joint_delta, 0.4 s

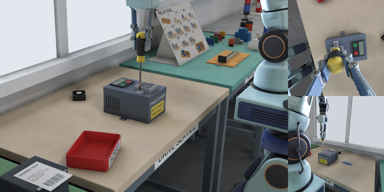R joints 6 14 39 98 -9 71 -63, 429 199 274, 0 0 -100, 99 13 0, 30. Torso joints 380. Base. Camera -253 1296 593, 48 -80 -36, -85 -53 3

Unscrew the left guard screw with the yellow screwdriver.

R557521574499472501017492 B500500500
